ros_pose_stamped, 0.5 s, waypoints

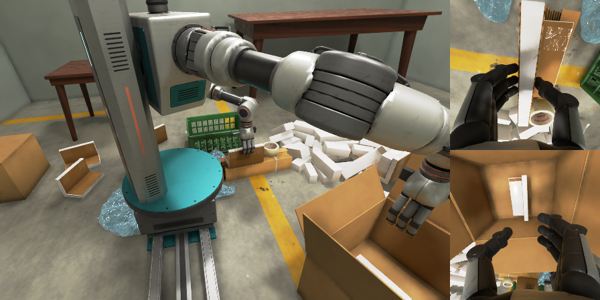R 355 -726 404, 0 -1 -100, -100 5 0, 44, tips 0 -31 145, 23 30 147, 0 30 147, -23 30 147. L 431 35 192, 0 0 -100, 31 95 0, 24, tips 0 23 145, 23 -19 147, 0 -19 147, -23 -19 147. Base. Camera -242 -807 888, 45 71 -54, 83 -56 -3
right_pose: {position: {x: 0.3550, y: -0.7258, z: 0.4042}, orientation: {x: 0.687, y: -0.726, z: 0.004, w: 0.001}}
right_gripper: {position: 0.0436}
right_thumb: {thumb_x: 0.0000, thumb_y: -0.0313, thumb_z: 0.1451}
right_index: {index_x: 0.0230, index_y: 0.0298, index_z: 0.1466}
right_middle: {middle_x: 0.0000, middle_y: 0.0300, middle_z: 0.1467}
right_ring: {ring_x: -0.0230, ring_y: 0.0297, ring_z: 0.1470}
left_pose: {position: {x: 0.4307, y: 0.0347, z: 0.1924}, orientation: {x: -0.156, y: -0.988, z: 0.001, w: 0.000}}
left_gripper: {position: 0.0242}
left_thumb: {thumb_x: 0.0000, thumb_y: 0.0228, thumb_z: 0.1446}
left_index: {index_x: 0.0230, index_y: -0.0194, index_z: 0.1466}
left_middle: {middle_x: 0.0000, middle_y: -0.0191, middle_z: 0.1469}
left_ring: {ring_x: -0.0230, ring_y: -0.0186, ring_z: 0.1468}
base: {forward: 0.0000, left: 0.0000, turn_left: 0.000}

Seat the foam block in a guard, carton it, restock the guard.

right_pose: {position: {x: 0.3548, y: -0.7258, z: 0.4044}, orientation: {x: 0.688, y: -0.726, z: 0.001, w: 0.004}}
right_gripper: {position: 0.0438}
right_thumb: {thumb_x: 0.0000, thumb_y: -0.0321, thumb_z: 0.1449}
right_index: {index_x: 0.0230, index_y: 0.0287, index_z: 0.1465}
right_middle: {middle_x: 0.0000, middle_y: 0.0297, middle_z: 0.1466}
right_ring: {ring_x: -0.0230, ring_y: 0.0289, ring_z: 0.1469}
left_pose: {position: {x: 0.4315, y: 0.0354, z: 0.2770}, orientation: {x: -0.156, y: -0.988, z: 0.004, w: 0.002}}
left_gripper: {position: 0.0478}
left_thumb: {thumb_x: 0.0000, thumb_y: 0.0343, thumb_z: 0.1444}
left_index: {index_x: 0.0230, index_y: -0.0320, index_z: 0.1466}
left_middle: {middle_x: 0.0000, middle_y: -0.0318, middle_z: 0.1467}
left_ring: {ring_x: -0.0230, ring_y: -0.0324, ring_z: 0.1465}
base: {forward: -0.0001, left: -0.0001, turn_left: 0.000}
